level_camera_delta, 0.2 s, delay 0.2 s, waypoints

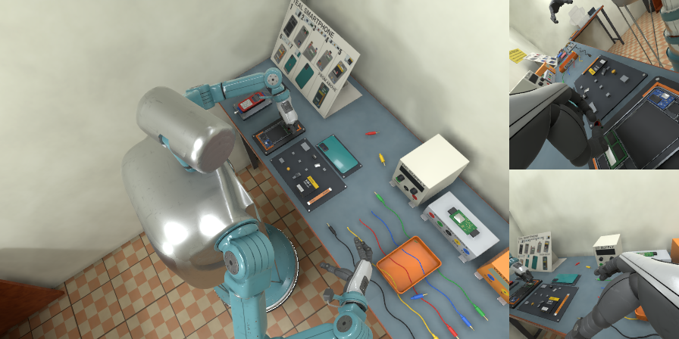R 67 998 215, -43 57 70, 85 0 53, 96, tips 15 -12 123, 21 106 124, 4 106 125. L -63 1183 754, 4 100 -6, -48 8 88, 4, tips 18 -33 106, 18 -59 108, 7 -44 64. Base. Camera 1224, -16 88 44, 98 17 0

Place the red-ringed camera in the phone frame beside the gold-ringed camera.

R500500499t500500500 L480516555500494501496t500498498i500504498m500500500 B501500500
